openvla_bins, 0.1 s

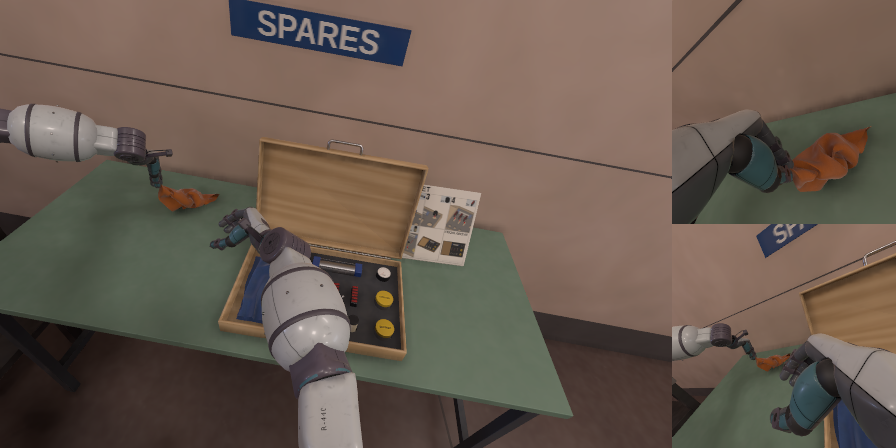R -300 26 837, -89 27 38, 11 -66 74, 49, tips 21 24 153, 30 93 154, 6 93 154. L -670 -159 1189, -13 72 68, 36 67 -65, 0, tips 22 -49 153, 31 -65 156, 9 -54 150. Base. Camera 928, 13 -73 -67

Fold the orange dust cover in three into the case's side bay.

128 128 128 128 128 128 105 128 128 128 128 128 128 128 128 128 133 121 115 127 130 131 1 128 128 128 128 128 128 128 128 128 128 128 128
